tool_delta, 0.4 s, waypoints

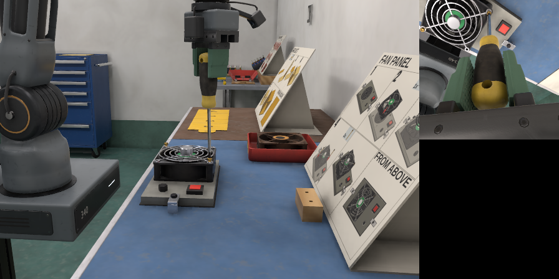R 2 53 723, 0 100 0, 62 0 -78, 31. Base. Camera 288, 0 25 97, 100 -1 0

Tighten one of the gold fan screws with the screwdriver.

R499500504500501516490 B501500500
